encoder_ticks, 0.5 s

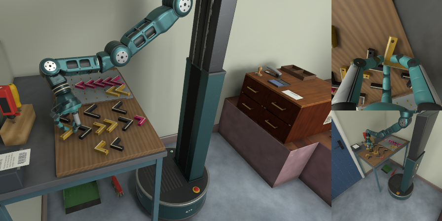R joints -10 51 42 39 -105 76, 587 157 914, 0 0 -100, 50 -87 0, 15, tips 0 -15 152, 15 9 151, -13 8 151. Torso joints 720. Base. Camera 559 945 1487, -37 -75 -55, -91 40 6
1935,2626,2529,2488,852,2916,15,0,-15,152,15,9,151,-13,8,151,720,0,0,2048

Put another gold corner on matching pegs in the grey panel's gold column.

1955,2511,2815,2505,752,2910,0,0,3,142,-7,-4,137,8,-5,137,720,0,0,2048
